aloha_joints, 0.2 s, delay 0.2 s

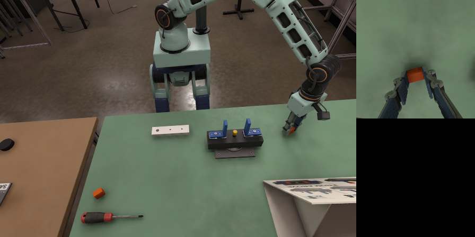R joints -50 56 -7 72 7 52 15, 457 443 32, 0 0 -100, 44 -90 0, 31. Torso joints 405. Base. Camera 925 68 705, -63 -8 -77, 0 99 -10
[-0.875, 0.986, -0.123, 1.253, 0.127, 0.910, 0.270, 0.23, 0.405, 0.000, 0.000, 0.000]

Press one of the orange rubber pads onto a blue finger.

[-0.749, 0.797, -0.037, 1.388, 0.032, 0.958, -0.132, 0.00, 0.405, 0.000, 0.000, 0.000]
